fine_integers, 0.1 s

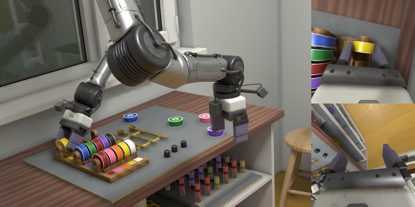R 329 -118 147, 0 0 -100, 64 -77 1, 94. L -204 -7 61, -33 -55 -76, -86 52 0, 53. Camera 453 -1286 628, -25 92 -31, 97 23 -10
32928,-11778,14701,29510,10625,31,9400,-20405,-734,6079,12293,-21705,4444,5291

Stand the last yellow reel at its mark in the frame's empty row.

32923,-11779,14702,29510,10625,30,9400,-20394,-739,6100,12299,-21702,4443,6791
